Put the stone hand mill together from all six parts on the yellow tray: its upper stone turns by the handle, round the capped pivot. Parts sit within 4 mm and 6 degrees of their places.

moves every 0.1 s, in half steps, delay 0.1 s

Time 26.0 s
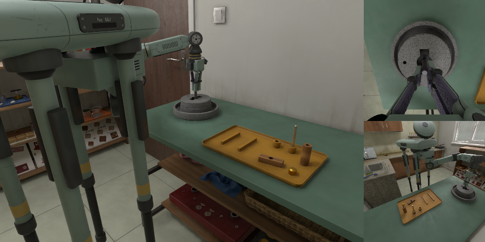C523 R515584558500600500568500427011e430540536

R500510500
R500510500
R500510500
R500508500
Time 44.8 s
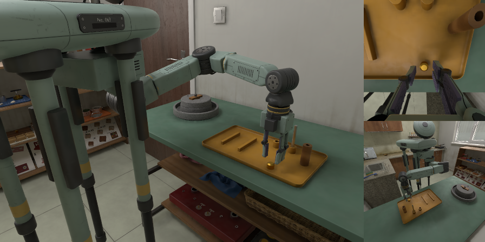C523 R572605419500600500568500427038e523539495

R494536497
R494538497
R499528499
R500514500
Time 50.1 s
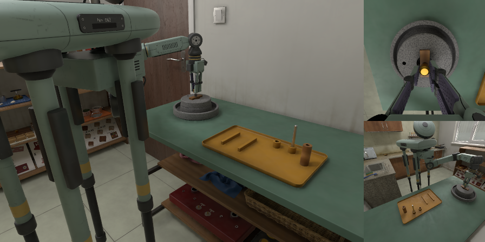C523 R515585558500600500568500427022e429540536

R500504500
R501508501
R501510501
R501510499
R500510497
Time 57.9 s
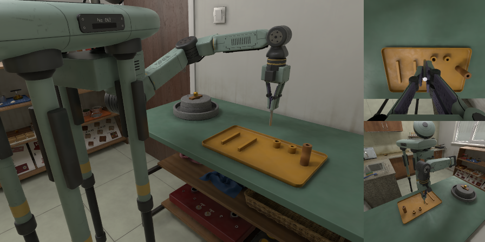C523 R582577466501600500569499427006e505530513

R433488591
R433488591
R434486590
R436486591
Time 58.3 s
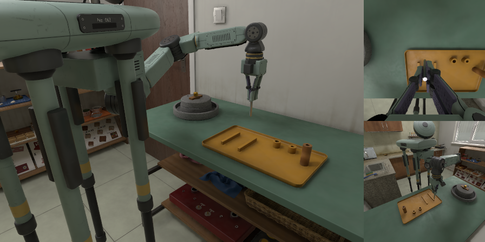C523 R567574485501600500569499427006e487529525

R436488591
R434488590
R434488590
R436486588e428514519
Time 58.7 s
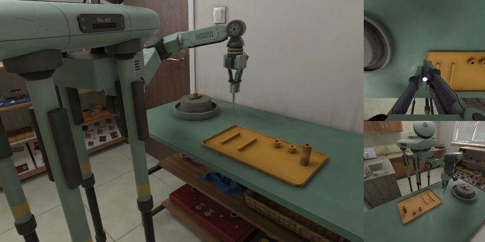C523 R551571507501600499569499427006e464530533

R434486592
R437486590
R436486591
R434486590
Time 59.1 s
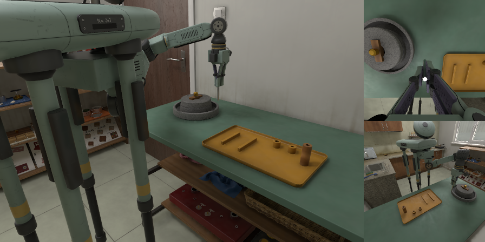C523 R538569525500600499569499427006e452533535

R433488591
R434488590e441484489
R437488590e446478486
R436488588e458492492
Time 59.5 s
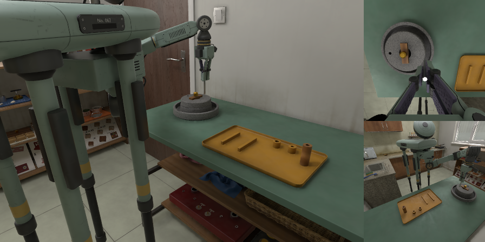C523 R524566544500600499569499427005e438533535

R436498588e460512498
R438510585
R452524565
R468536544
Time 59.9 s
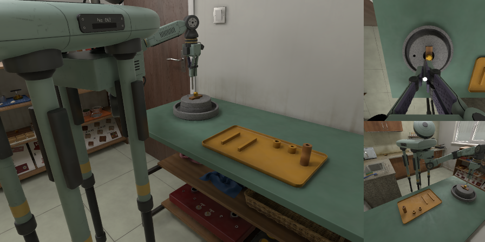C523 R510565563500600499569499427005e430534534

R485536524e486512500
R494528509e487498496
R499518501e491490494
R501510499e494488494
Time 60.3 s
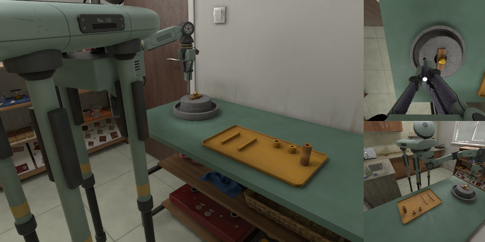C523 R505573570500600500569500427005e426536534

hold
R500502500
hold
hold
hold
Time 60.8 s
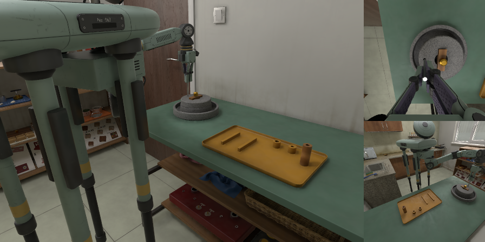C523 R505574569500600500569500427005e425535533

R500504500
R499508501
R499510501
R499510499
R499512499
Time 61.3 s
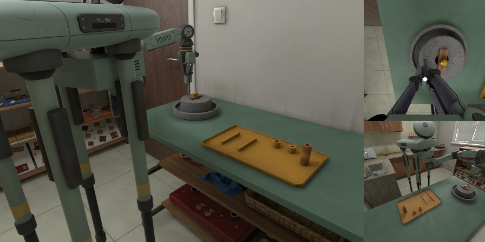C523 R505576570500600500569500427005e425536533

R500512500
R500512500
R500510500
R500510500
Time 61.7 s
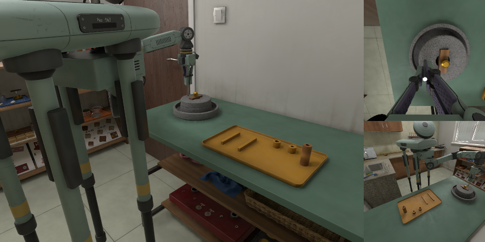C523 R505578570500600500569500427005e424537533

R500510500
R500510500
R500510500
R500512500
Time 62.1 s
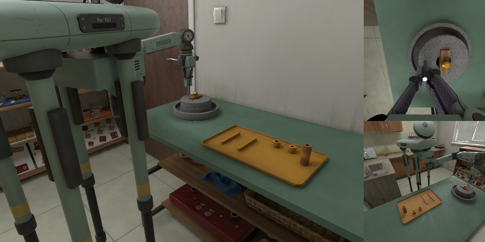C523 R505581570500600500569500427005e424538534

R500510500500500500516
R500506500
hold
hold
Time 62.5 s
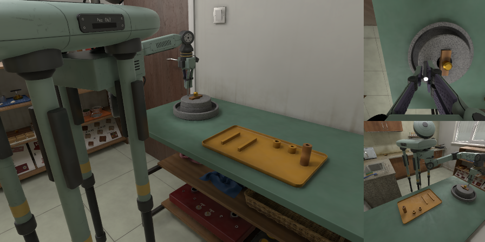C523 R505582569500600500569500427013e424538534

hold
hold
hold
hold
R500472500
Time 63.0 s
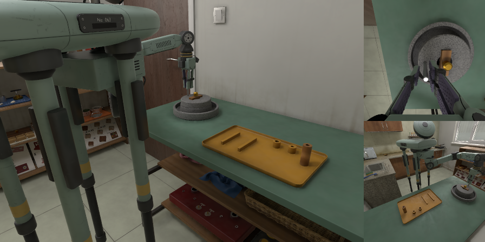C523 R505583569500600500569500427022e424539534

R501444499
R507436490
R515446476500500500503
R531472449
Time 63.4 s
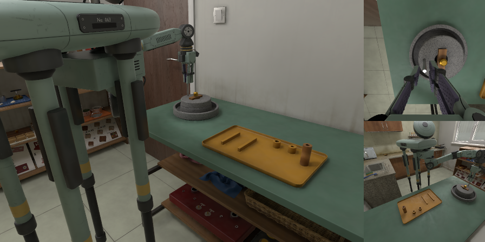C523 R505573569500600500569500427022e426534533

R550492423500500500503
R559506412
R557510410
R559512406
